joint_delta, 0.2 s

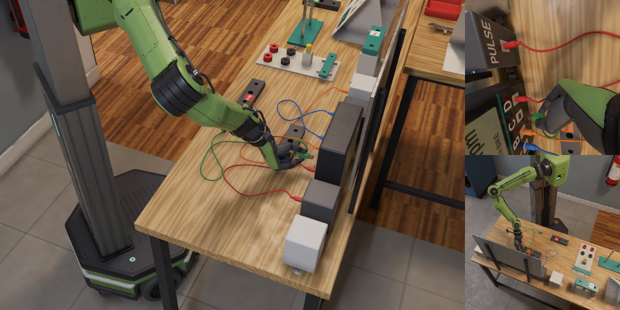R joints -50 79 107 -30 -102, 381 -508 52, 95 -16 -26, -28 -14 -95, 2, tips 15 34 124, 17 57 125, 6 45 63, -10 43 56. Torso joints 728. Base. Camera -268 -1274 1042, 35 62 -71, 87 -49 0

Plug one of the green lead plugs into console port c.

R499501498504498498t501513496i502487495m500500500r500499500
